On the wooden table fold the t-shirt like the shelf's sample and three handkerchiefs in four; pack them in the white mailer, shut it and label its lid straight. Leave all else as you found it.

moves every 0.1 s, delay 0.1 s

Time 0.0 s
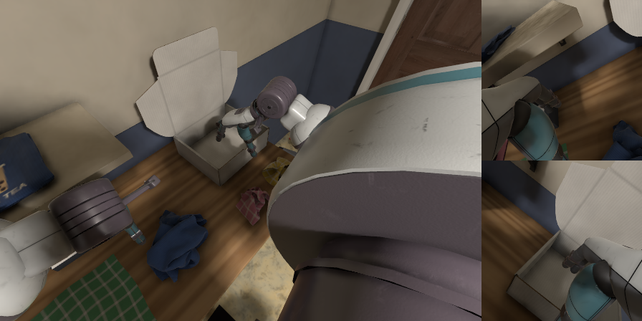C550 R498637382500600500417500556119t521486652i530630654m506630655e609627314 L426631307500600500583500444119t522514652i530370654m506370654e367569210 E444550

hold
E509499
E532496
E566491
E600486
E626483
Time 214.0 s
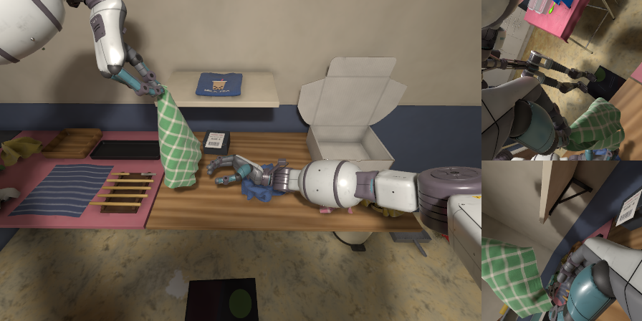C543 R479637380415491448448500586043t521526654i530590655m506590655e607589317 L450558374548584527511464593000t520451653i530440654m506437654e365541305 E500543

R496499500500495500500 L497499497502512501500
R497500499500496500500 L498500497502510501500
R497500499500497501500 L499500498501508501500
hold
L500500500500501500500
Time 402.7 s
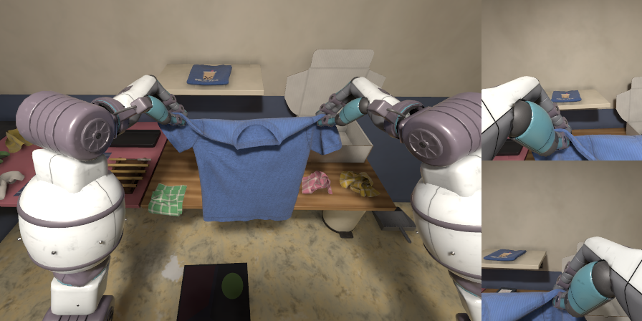C543 R553572366454575548526459588000t521546654i529565655m506560654e623631261 L465572366546576547525540412000t518454654i531439654m506437653e415644273 E500543

hold
hold
hold
hold
hold
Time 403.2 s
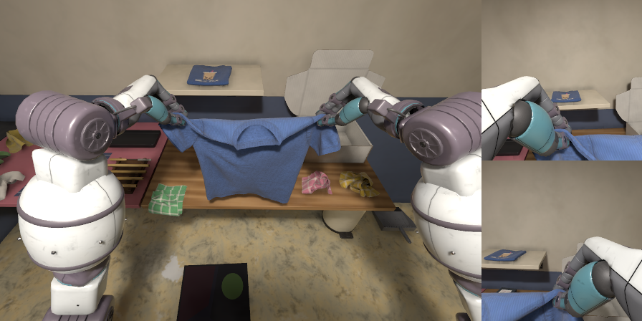C543 R553572366454575549526459587000t521546654i529565655m506560654e623631263 L465571366546575547525541412000t518454654i531439654m506437653e415644274 E500543

hold
hold
hold
hold
hold
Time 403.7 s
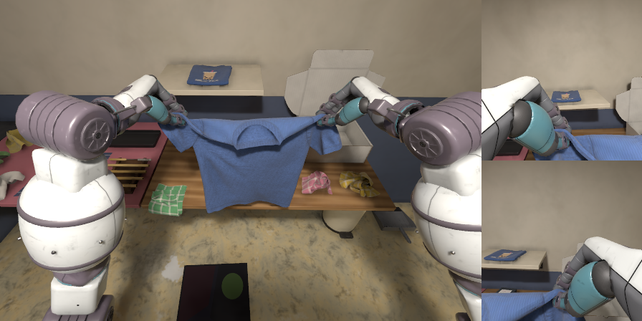C543 R553571366454574549526459587000t521546654i529565655m506560654e623632263 L465571366546575548524541412000t518454654i531439654m506437653e415644275 E500543

hold
R500508500 L500508499
R500517500 L500517500
R499529500 L499529500
R499535500 L499535500
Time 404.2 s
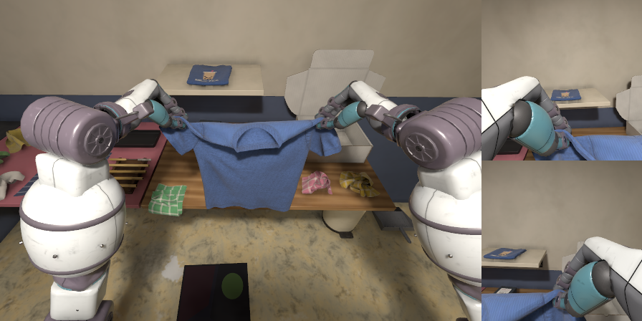C543 R553575366454575549526459587000t521546654i529565655m506560654e622633260 L465575366545575547524540412000t518454654i531439654m506437653e415646271 E500543

R499540500 L499540499
R499539500 L500539499
R500539500 L499539500
R500540500 L499540500
R500540501500499500500 L499540500
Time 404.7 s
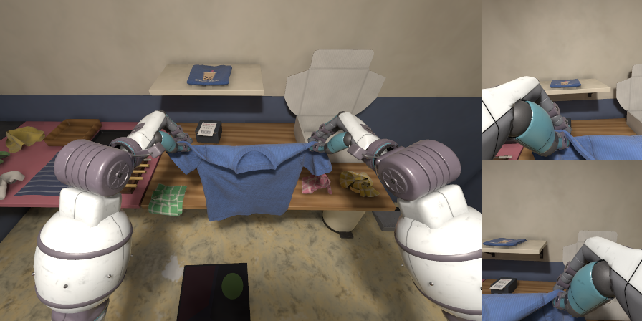C543 R553596366454575549526459587000t521546654i529565655m506560654e618643240 L465596366546575547525541412000t518454654i531439654m506437653e416655247 E500543

R499539501 L500540500501499500500
R499539502 L499539502
R499537505 L499538505
R500534512499500499500 L499534512499501500500
R500531519498499499500 L500531519498501501500
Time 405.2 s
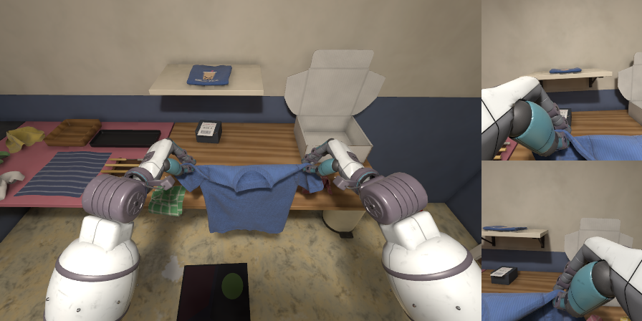C543 R552616368454575548525459588000t521546654i529565655m506560654e614647230 L464616368546575548525541412000t518454654i531439654m506437653e417658232 E500543

R499527526497498498500 L500528526497501501500
R500526530497498498500 L500526530497501502500
R500524532497499498500 L499523532497502502500
R500524532497499498500 L499523532497502502500
R500522532497498498500 L499522532497502501500
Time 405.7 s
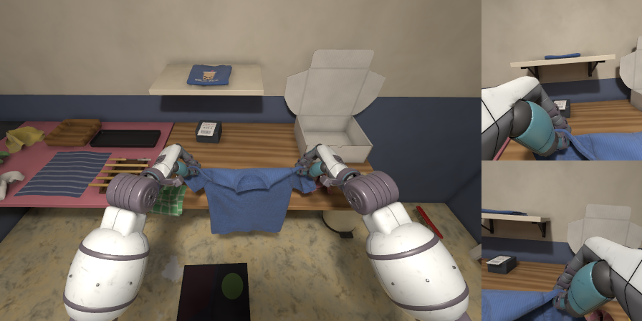C543 R552631382455579543521463591000t521546654i529565655m506560654e613646240 L464631382545579543521537410000t518454654i531439654m506437653e416657241 E500543

R501521533497498499500 L499521533497501501500
R501518535497499499500 L500518535497501502500
R500516536497499498500 L500515537497502502500
R500512537496498498500 L499512538496502501500
R500511538496498498500 L499511538496502501500
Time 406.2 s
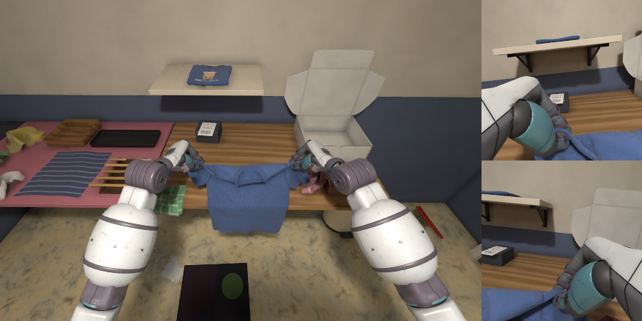C543 R552641400456582536517468593000t521546654i529565655m506560654e611642256 L464641400544582536517532407000t518454654i531439654m506437653e416652256 E500543

R501510539496498499500 L500510538497502501500
R500511539497498499500e494486536 L500511539497502502500
R500510539497498498500 L500510539496502502500
R500510538496499498500 L500509539496502501500
R500511538496499498500 L500510539496501501500
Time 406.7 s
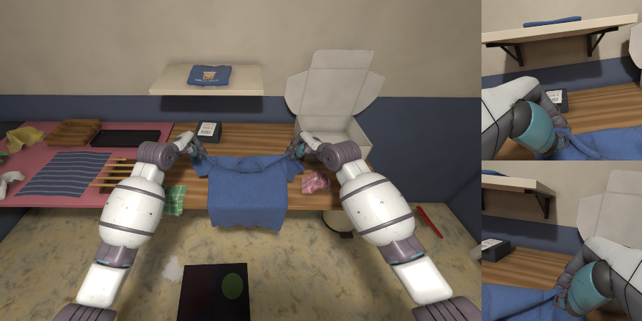C543 R552647420457586528512474596000t521546654i529565655m506560654e607635275 L464647420543586528513525404000t518454654i531439654m506437653e417644275 E500543

R500511539496498498500 L499511539496501502500
R501511539495498498500 L500511539495502502500
R501512539494498498500 L500512539494503502500
R500513539494497497500 L500512539494503503500
R499513537494497497500 L501512537494503503500
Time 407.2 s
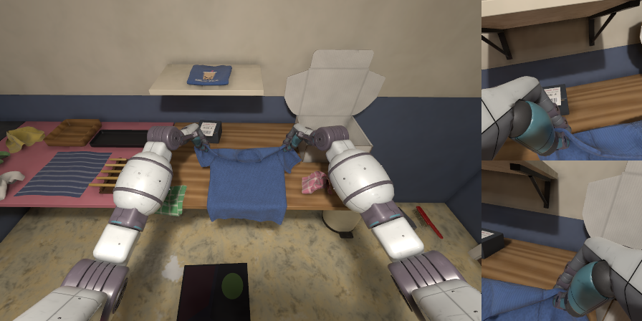C543 R552654440459589518507484598000t521546654i529565655m506560654e598624296 L464654440541589518508516402000t518454654i531439654m506437653e422631296 E500543

R500510530495498497500 L501510530495502502500
R500507521496499498500 L500507522496501502500
R500503511 L501503511498501501500
hold
L499499499
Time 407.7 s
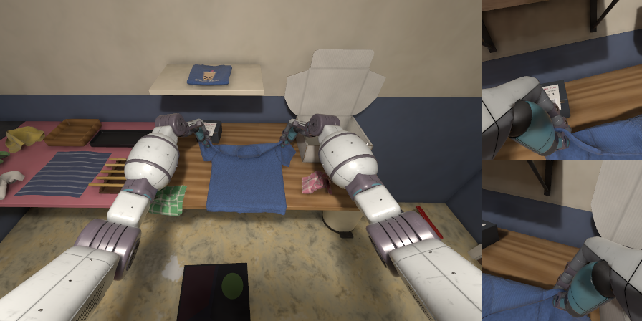C543 R552658451461592510504491600000t521546654i529565655m506560654e591616307 L464658451539592510504509400000t518454654i531439654m506437653e426622307 E500543

hold
hold
hold
hold
hold
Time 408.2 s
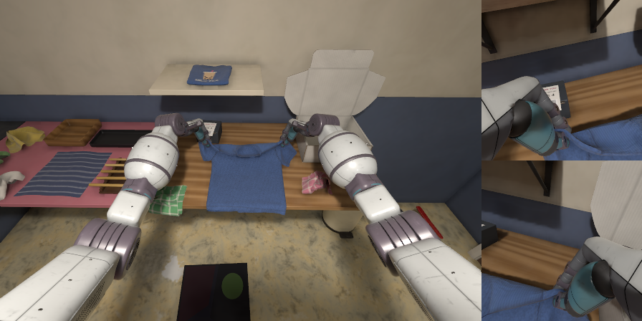C543 R552658451461592510504490599000t521546654i529565655m506560654e591616307 L464658451539592510504509401000t518454654i531439654m506437653e426622307 E500543

hold
R501499500
hold
hold
hold
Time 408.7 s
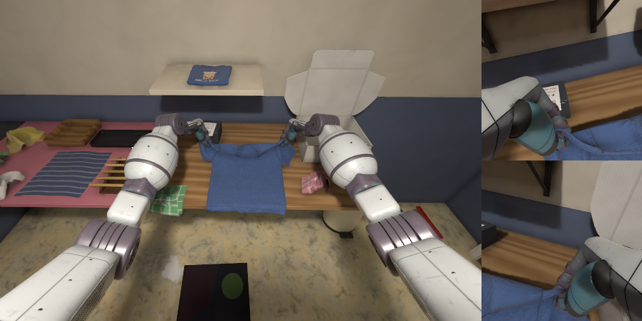C543 R552658452461592510504490599000t521546654i529565655m506560654e591616307 L464658451539592510504509401000t518454654i531439654m506437653e426622307 E500543

hold
hold
hold
hold
hold
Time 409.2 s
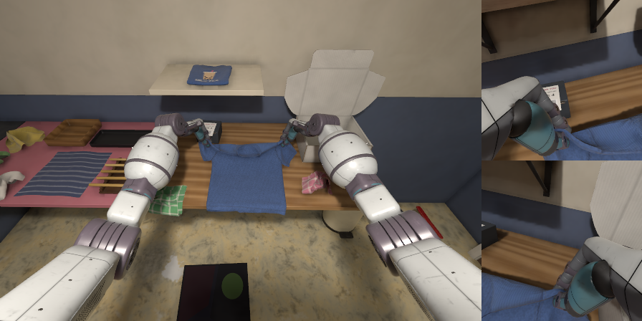C543 R552658452461592510504490599000t521546654i529565655m506560654e591616307 L464658451539592510504509401000t518454654i531439654m506437653e426622307 E500543

hold
hold
hold
hold
hold
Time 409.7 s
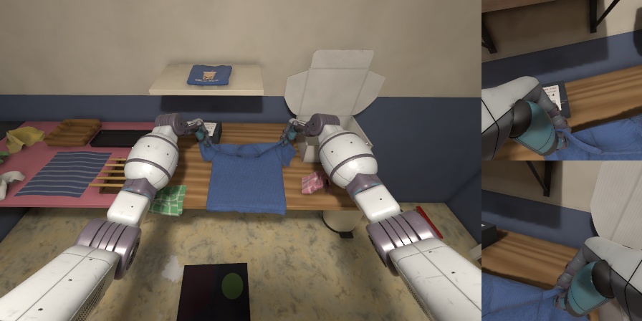C543 R552658452461592510504490599000t521546654i529565655m506560654e591616307 L464658451539592510504509401000t518454654i531439654m506437653e426622307 E500543

hold
hold
hold
hold
R500504502499499500500 L500504502
R500509504 L500509503499500500500
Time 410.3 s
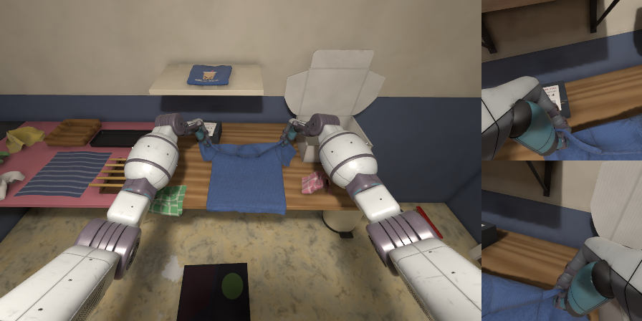C543 R552658452461592510504490599000t521546654i529565655m506560654e591616308 L464658451539592510504509401000t518454654i531439654m506437653e426622307 E500543

R499514508498499500500 L500515505498501500500
R500519510 L500518506498501500500
R500519512498499500500 L500519507498501500500
R500520510498499500500 L500520506
R500515509498499500500 L500516505499500501500
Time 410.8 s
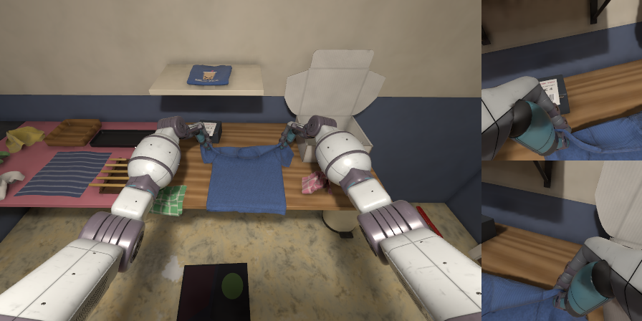C543 R552666456461592506501494600000t521546654i529565655m506560654e583610314 L464666454539592507503506400000t518454654i531439654m506437653e429618311 E500543

R500511506 L500511504499500501500
L500506502
R501502500
hold
hold
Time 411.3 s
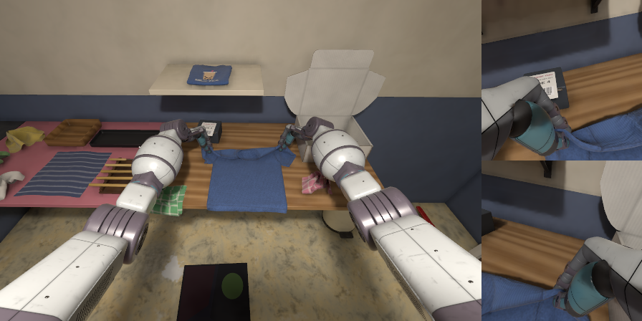C543 R552670458461592504501496600000t521546654i529565655m506560654e580608317 L464671455538592505503505400000t518454654i531439654m506437653e431616312 E500543

hold
hold
hold
R500500500t501516495i500489496m500497498
Rt501505497i500499499m500506500
Rt500491499i500514501m500513499
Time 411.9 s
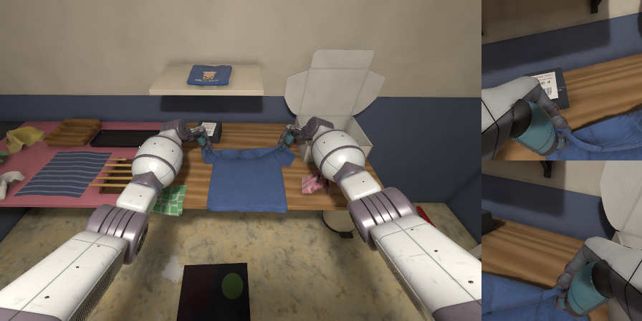C543 R552670458461592505501495600000t522547654i530565655m506562654e580608317 L464671455538592506503505400000t518454654i531439654m506437653e431616313 E500543

Rt500484499i500519500m500519500
Rt500482500i500521500m500515500
Rt500489501i500511499m500514501
Rt500496500
Ri500499499
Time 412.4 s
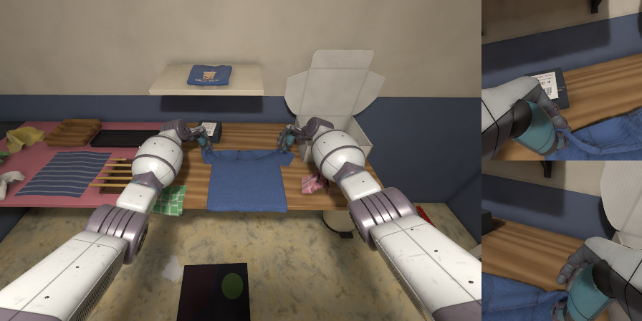C543 R552670458461592505501495600035t522530653i530586655m506584654e580608317 L464671455538592506503505400000t518454654i531439654m506437653e431616312 E500543

Rt500501500m500501500
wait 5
R500499501
R501498502
R502494502
R504490502
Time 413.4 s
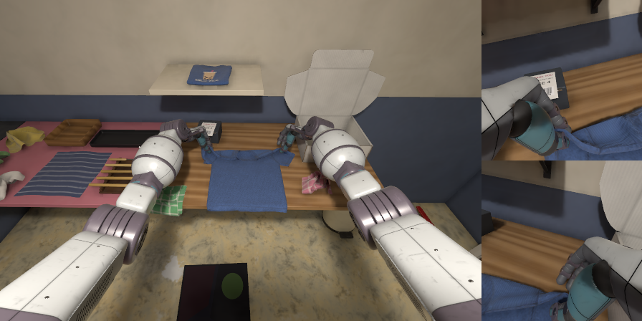C543 R552669458461592505501495600034t522531653i530585654m506585654e580607317 L464671455538592506503505400000t518454654i531439654m506437653e431616312 E500543

R505485502
R505480501
R504481500
R503489499
R500497499
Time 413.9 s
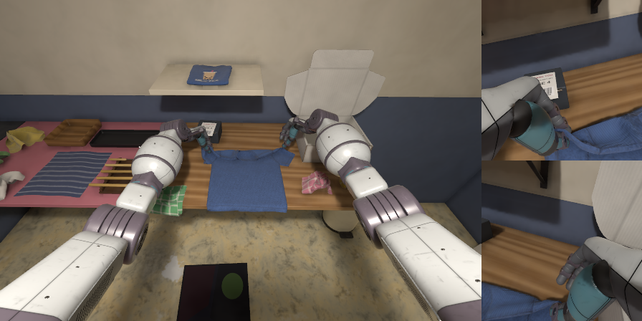C543 R554661459461592505501495600034t522531653i530585654m506585654e584606317 L464670455538592506503505400000t518454654i531439654m506437653e431616313 E500543

hold
hold
hold
R498496495503501498500t500499500i500501500m500501500
R495492489506503497500t500495500i500505500m500505500
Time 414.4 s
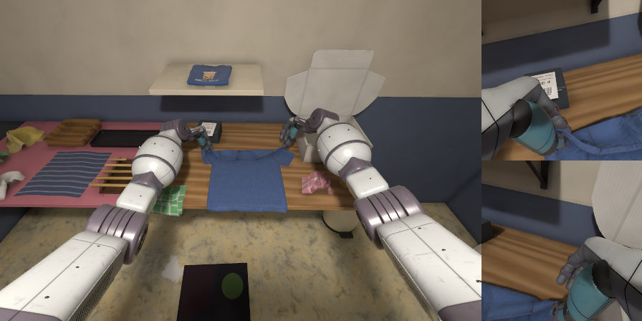C543 R554660458462592506502494600034t522530653i530585654m506585654e585608315 L464671455538592506503505400000t518454654i531439654m506437653e431616312 E500543

R492488480510504495500t500492500i500508500m500508500
R489484475513505495500
R483485471515505494500e519537459
R478489469515504493500
R471496467515503492500
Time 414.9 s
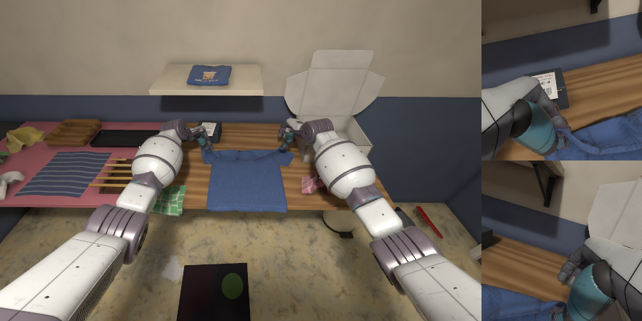C543 R548653447473592530508471595050t521523653i530593654m506593654e594626296 L464670455538592506503505400000t518454654i531439654m506437653e431616313 E500543

R465502465515503491500
R462506464514503491500
R463505465514503491500
R470503471512502492500
R477504478508501494500
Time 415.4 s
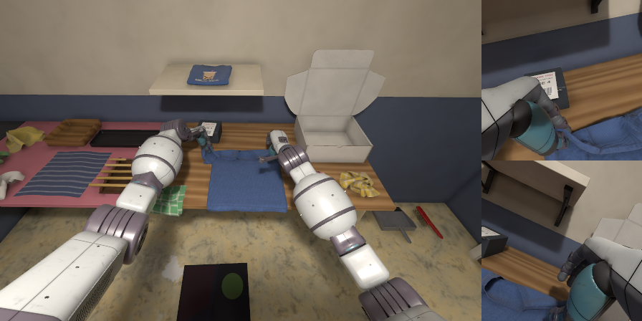C543 R532654431488585551507449586050t522523653i530593654m506593654e586642279 L464670455538592506503505400000t518454654i531439654m506437653e431616312 E500543

R488503489505501497500
hold
hold
hold
hold
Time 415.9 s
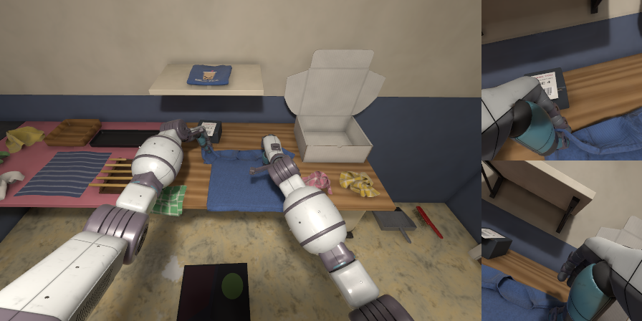C543 R528655428492582557506444582050t522523653i530593654m506593654e579648272 L464670455538592506503505400000t518454654i531439654m506437653e431616312 E500543

hold
hold
R499501500
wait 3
R496502501t500503500i500499500m500498500
R490504502501500500500t500505500i500496500m500495500
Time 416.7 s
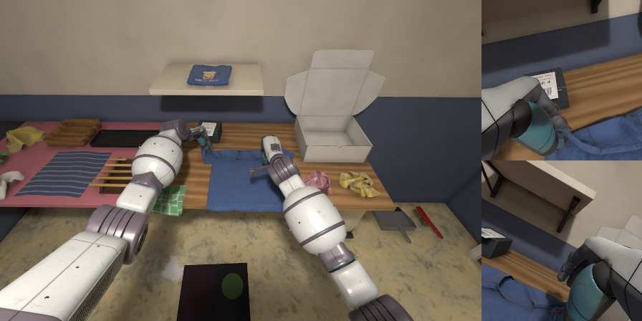C543 R527655428491582557506444582050t522523653i530593654m506593654e578648272 L464670455538592506503505400000t518454654i531439654m506437653e431616312 E500543

R482507503502500499500e486503501
R478509504502500499500t500501500i500500501m499500500e488501504
R476509504503500500500t500505499i500498500m500499500e491499506
R477510504503500500500t500501500i500499500e493497507
R476511504503500500500t500502500i500497500e492497507
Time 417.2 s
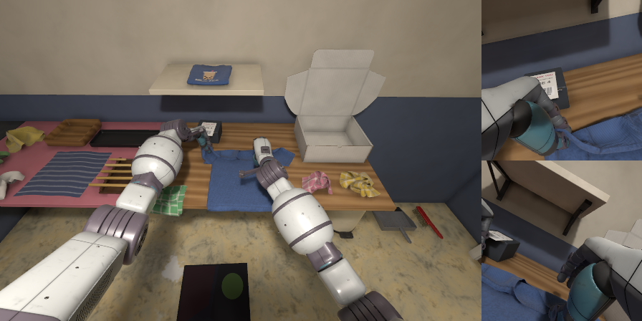C543 R517660430492580560505440580040t522529653i530589655m506589654e573648274 L464670455538592506503505400000t518454654i531439654m506437653e431616312 E500543

R476510505503500500500t500498500i500499500e485499505
R476509504503500500500e478502502
R476510504502500500500e475503500
R477511506502500500500e474502502
R480512508e475500504
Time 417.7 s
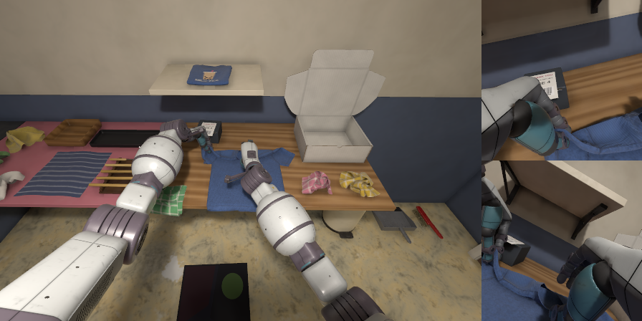C543 R505665433492577563505437577041t522527653i530588655m506588654e562648276 L464671455538592506503505400000t518454654i531439654m506437653e431616312 E500543

R483513511501500500500e477498506
R487513514e479495509
R492510519e483492514
R496504522e487489518
R499502520e491490516
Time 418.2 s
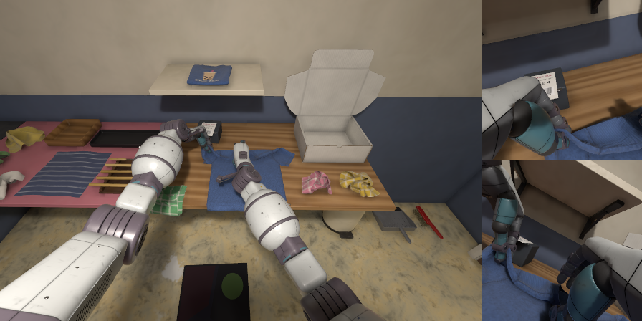C543 R498670441492576564505436577041t522527653i530588655m506588654e552645282 L464670455538592506503505400000t518454654i531439654m506437653e431616312 E500543

R500501514e494492512
R501500507e498496506
Re499498502
hold
hold
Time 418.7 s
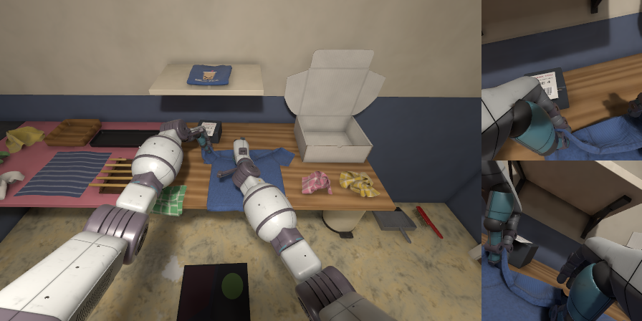C543 R499670445492577564505436577041t522527653i530588655m506588654e551643286 L464670455538592506503505400000t518454654i531439654m506437653e431616313 E500543

hold
hold
hold
R499500500t500503500i500496500m500497500
R499500500501501501500t500504500i500495500m500495500
R499501500i500495500m500495500
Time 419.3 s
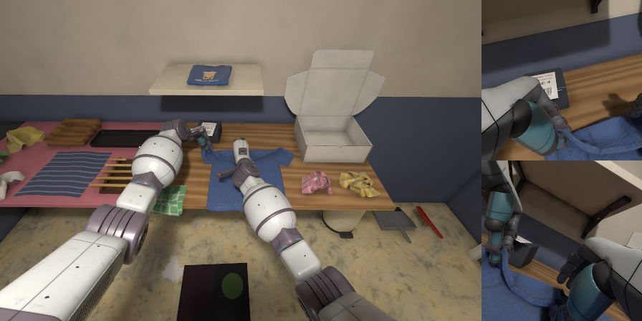C543 R498670445492576564506436577036t522529653i530585655m506586654e550643285 L464671455538592506503505400000t518454654i531439654m506437653e431616313 E500543

R499501499t500503500i500495500m500495500
R501501499t500503500i500495500m500495500
R501501498t500503500i500495500m500495500
Rt500503500i500495500m500495500
R500500499t499504500i500495500m500495500
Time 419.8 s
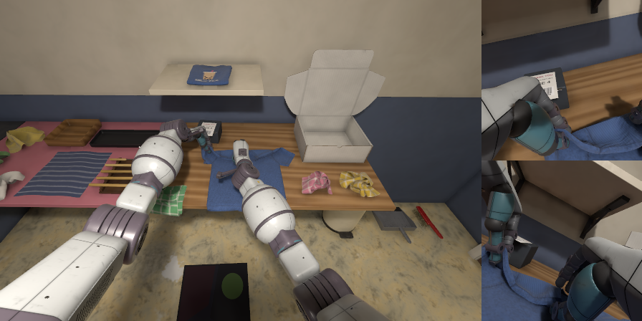C543 R498671444492576565507436576025t522533653i530579655m506579655e549643285 L464671455538592506503505400000t518454654i531439654m506437653e431616312 E500543

R500501499i500495500m500495500
R500501498t500504500i500494500m500495500
R500501498t500504500i500494500m500495500
R500501498t500504500i500494500m500495500
Rt500504500i500494500m500495500
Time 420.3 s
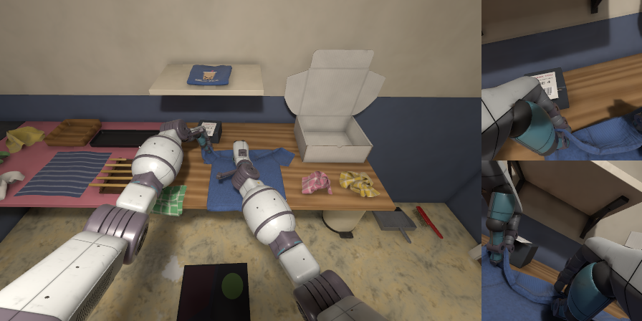C543 R498671444492576565507436576011t521539653i530570655m506571655e549644284 L464671455538592506503505400000t518454654i531439654m506437653e431616312 E500543

R500501499t500504500i500494500m500495500
R500501499t500504501i500494500m500495500
R500501498t500504500i500494499m500495500
Rt500505500m500495500
Rt500507500m500495500
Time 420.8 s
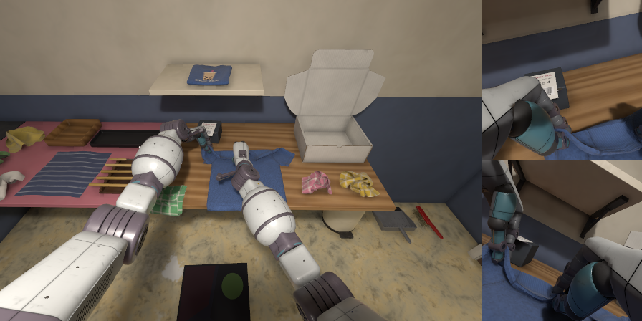C543 R498672443492576565507436576000t522543654i530563655m506563655e550645283 L464671455538592506503505400000t518454654i531439654m506437653e431616312 E500543

hold
Rt500508499
Rt500507498i500494498m500498499
Rt501512496i499490497m500497498
Rt501517494i499487495m500495497
Rt501518494i499487495
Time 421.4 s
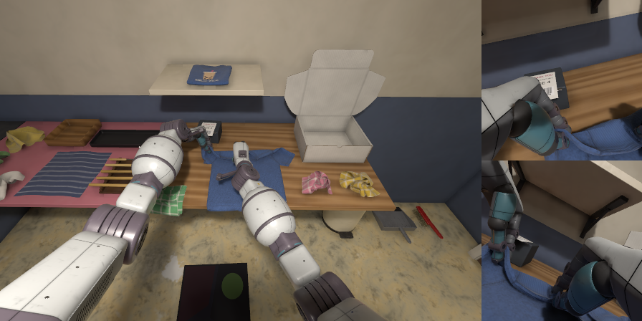C543 R498672443492576565507436576000t521546654i530564655m506560655e550644283 L464671455538592506503505400000t518454654i531439654m506437653e431616312 E500543

hold
Rt502519494
hold
R500499500
R500495502498500500500
R500491504496499500500
R500484508494499499500
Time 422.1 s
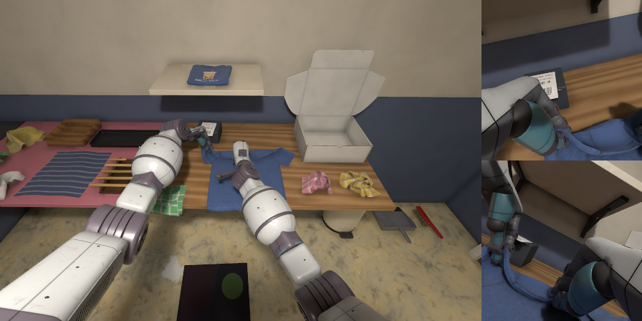C543 R498670444492577563506438578000t521546654i531562654m506559654e551643285 L464670455538592506503505400000t518454654i531439654m506437653e431616313 E500543

R500482510493499499500
R500481514493499500500e513482526
R499486516492499500500e509480527
R500488520492499500500
R500489522493499500500
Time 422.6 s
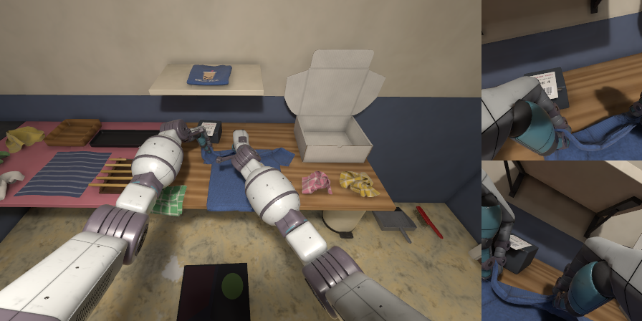C543 R498662451492585552505448585000t521546654i531562654m506559654e555634297 L464670455538592506503505400000t518454654i531439654m506437653e431616312 E500543

R500492523494499500500
R500497522493499500500
R500501522493499500500
R500505522494499500500
R500510521494500500500
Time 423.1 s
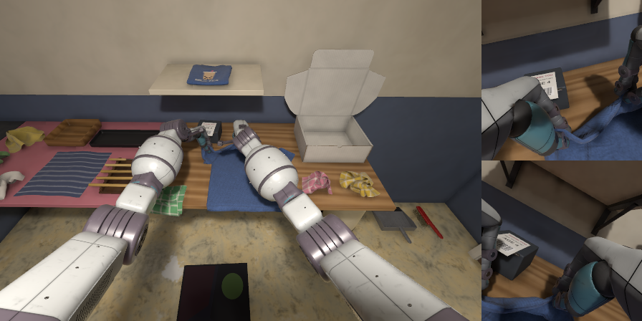C543 R498661462491590542503458591000t521546654i531562654m506559654e551620311 L464670455538592506503505400000t518454654i531439654m506437653e431616312 E500543

R500512519494500500500
R499514516494499500500e486467522
R500516513495500500500e487466521
R501514510497500500500e486470517
R500511507498500500500e487478512
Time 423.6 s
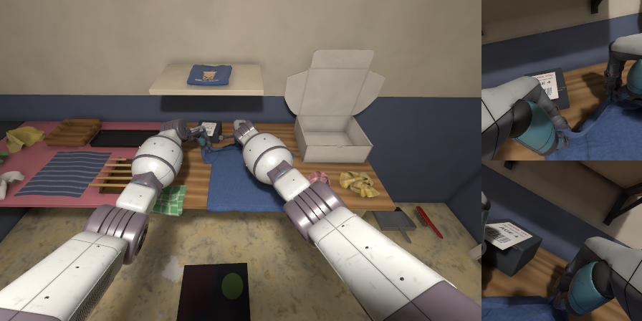C543 R497669470491594533502467594000t521546654i531562655m506559654e543604322 L464671455538592506503505400000t518454654i531439654m506437653e431616312 E500543

Re492488507
R500502501
hold
hold
hold
